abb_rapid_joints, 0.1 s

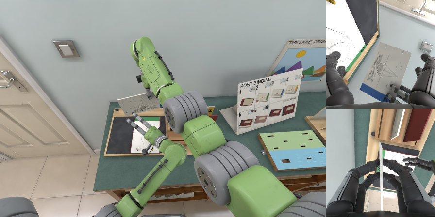R joints -25 59 22 20 130 125 -32, 662 38 230, 5 -10 -99, -98 -20 -3, 0, tips 18 -6 145, 18 8 147, -18 7 146, -18 -7 146. L joints -44 -10 30 76 77 103 72, 535 95 142, 73 60 -32, 0 48 88, 126, tips 18 93 133, 18 -93 134, -18 -92 134, -18 92 135. Torso joints 753. Base. Camera 111 0 795, 63 -2 -78, -2 -100 0
T_ROB_R: MoveAbsJ [-24.5,59.0,21.8,19.9,130.0,124.6,-31.9], vmax, fine, tool0;
T_ROB_R: g_MoveTo 0.0;
T_ROB_R: Set_thumb [18.1,-6.2,145.4];
T_ROB_R: Set_index [18.4,7.6,146.5];
T_ROB_R: Set_middle [-18.4,7.3,146.0];
T_ROB_R: Set_ring [-18.4,-6.6,146.1];
T_ROB_L: MoveAbsJ [-43.5,-10.1,30.2,75.8,77.2,102.8,71.8], vmax, fine, tool0;
T_ROB_L: g_MoveTo 126.1;
T_ROB_L: Set_thumb [18.4,93.2,133.4];
T_ROB_L: Set_index [18.4,-92.9,134.2];
T_ROB_L: Set_middle [-18.4,-91.9,134.5];
T_ROB_L: Set_ring [-18.4,91.9,134.5];
Set_torso [753.3];
Set_base [0.0,0.0,0.0];

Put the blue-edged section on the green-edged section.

T_ROB_R: MoveAbsJ [-27.2,49.9,34.4,18.8,123.9,128.6,-40.8], vmax, fine, tool0;
T_ROB_R: Set_thumb [18.2,23.5,124.4];
T_ROB_R: Set_index [18.4,-37.0,110.9];
T_ROB_R: Set_middle [-18.4,-35.3,112.6];
T_ROB_R: Set_ring [-18.4,36.1,111.6];
T_ROB_L: MoveAbsJ [-44.5,-10.4,26.8,74.9,68.8,97.0,76.7], vmax, fine, tool0;
T_ROB_L: Set_index [18.4,-92.4,134.4];
T_ROB_L: Set_middle [-18.4,-93.0,133.9];
T_ROB_L: Set_ring [-18.4,93.1,133.8];
Set_torso [754.5];
Set_base [0.1,0.0,0.0];
